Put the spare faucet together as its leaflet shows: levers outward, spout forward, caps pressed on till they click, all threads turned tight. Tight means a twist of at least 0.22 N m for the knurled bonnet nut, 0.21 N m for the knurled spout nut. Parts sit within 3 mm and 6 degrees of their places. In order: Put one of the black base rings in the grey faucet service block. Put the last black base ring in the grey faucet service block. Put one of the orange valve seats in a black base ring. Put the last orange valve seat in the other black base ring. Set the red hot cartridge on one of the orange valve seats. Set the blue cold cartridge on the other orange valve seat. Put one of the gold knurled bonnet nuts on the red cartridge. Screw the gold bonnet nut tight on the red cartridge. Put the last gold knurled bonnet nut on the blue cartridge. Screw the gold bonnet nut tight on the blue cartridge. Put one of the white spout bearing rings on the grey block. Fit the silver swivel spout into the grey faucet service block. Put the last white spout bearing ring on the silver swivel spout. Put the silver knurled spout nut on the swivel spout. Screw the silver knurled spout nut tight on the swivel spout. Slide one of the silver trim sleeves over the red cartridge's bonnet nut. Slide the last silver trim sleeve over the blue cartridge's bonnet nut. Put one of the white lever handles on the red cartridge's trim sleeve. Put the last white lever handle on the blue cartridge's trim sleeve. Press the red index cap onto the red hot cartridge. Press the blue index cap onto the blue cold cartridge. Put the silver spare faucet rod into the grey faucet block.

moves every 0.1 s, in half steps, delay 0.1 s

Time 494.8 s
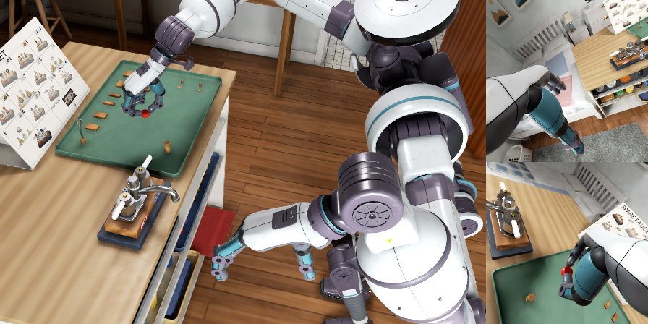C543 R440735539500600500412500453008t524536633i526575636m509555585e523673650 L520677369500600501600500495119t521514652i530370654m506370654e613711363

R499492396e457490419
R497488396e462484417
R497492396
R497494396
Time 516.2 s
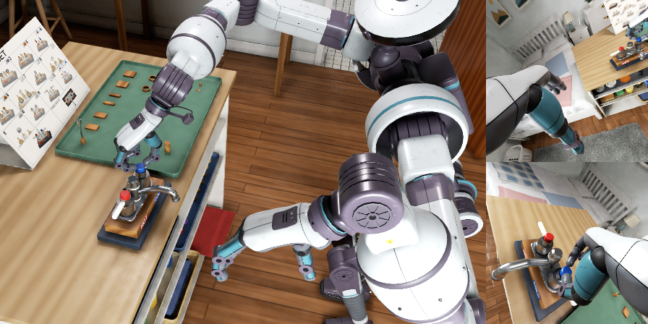C543 R443740493500600500412500453008t525536634i527574636m509555581e507676613 L520677369500600501600500495119t521514652i530370654m506370654e613712363

R496502502
hold
R498502498
hold
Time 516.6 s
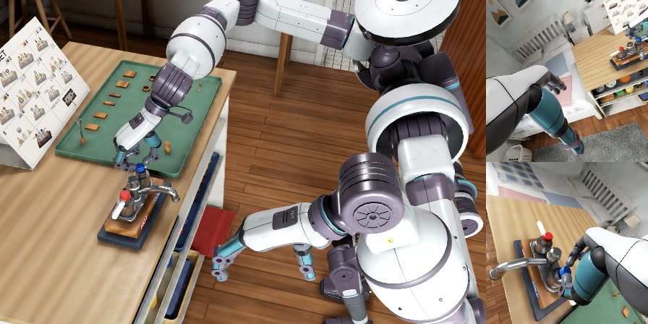C543 R443740493500600500412500453008t525536634i527574636m509555581e507677613 L520677369500600501600500495119t521514652i530370654m506370654e613712363

R500502498
hold
hold
hold
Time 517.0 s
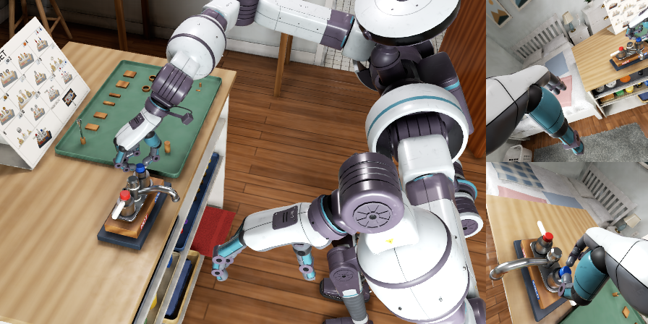C543 R443741493500600500412500453008t525536634i527574636m509555581e507677613 L520677369500600501600500495119t521514652i530370654m506370654e613712363

hold
hold
R500502498
R500504498
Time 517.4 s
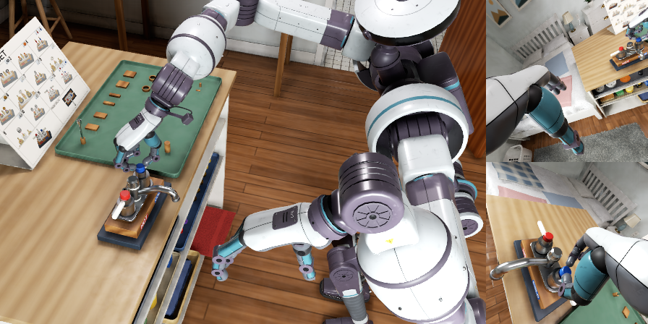C543 R443741493500600500412500453008t525536634i527574636m509555581e507677613 L520677369500600501600500495119t521514652i530370654m506370654e613712363

hold
R500504498
R500504498
R500500500
hold
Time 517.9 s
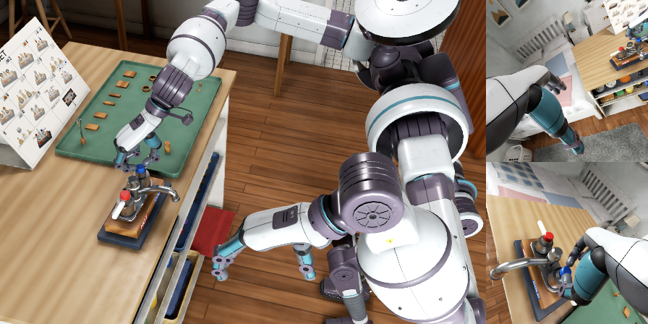C543 R443741493500600500412500453008t524536634i527574636m509555581e507677613 L520677369500600501600500495119t521514652i530370654m506370654e613712363

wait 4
Rt501505498
Rt502508497i501494497m500500501
Rt502512495i501491495m499500500
R498502498m500500499
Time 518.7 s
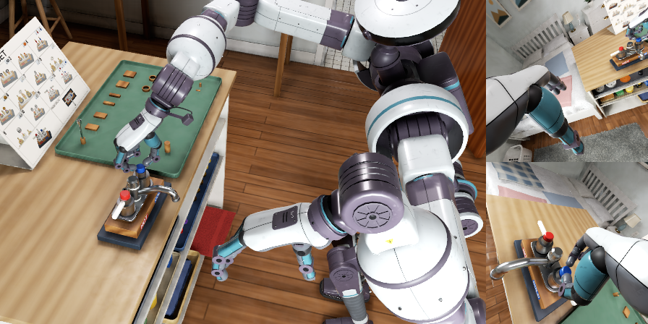C543 R443741493500600500412500453008t525536634i527574635m509555581e507677613 L520677369500600501600500495119t521514652i530370654m506370654e613712363

R498504498t502513495i502490495m500500498
hold
R500506498
R500508498
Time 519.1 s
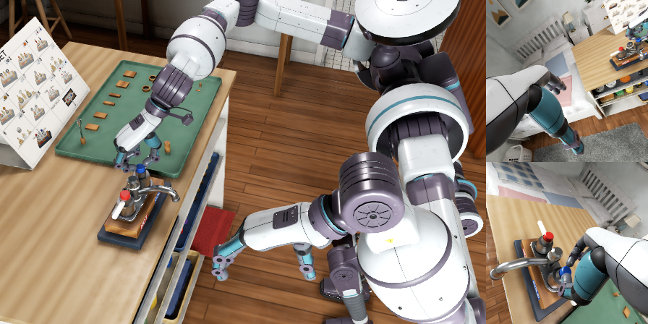C543 R443741493500600500412500453008t525536634i527574635m509555579e507677613 L520677370500600501600500495119t521514652i530370654m506370654e613712363

R500510498
hold
R500512498
R500514498
R500516498
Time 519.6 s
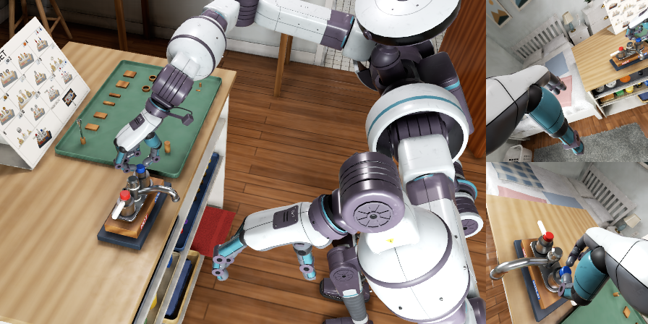C543 R443741493500600500412500453008t525536634i527574635m509555579e507678613 L521677370500600501600500495119t521514652i530370654m506370654e613712363

R498516498
R498518498
hold
R498502498
hold
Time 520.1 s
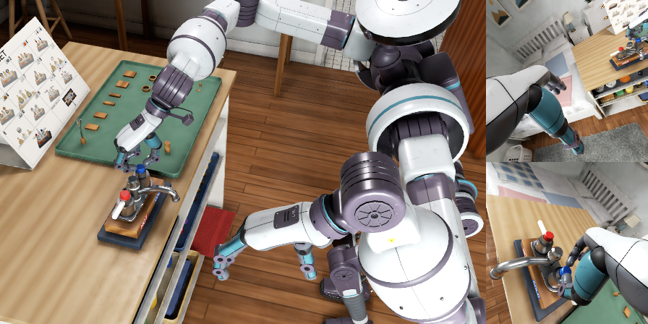C543 R443742493500600500412500453008t525536634i527574635m509555579e507678613 L521677370500600501600500495119t521514652i530370654m506370654e613712363

hold
hold
R498504498
hold
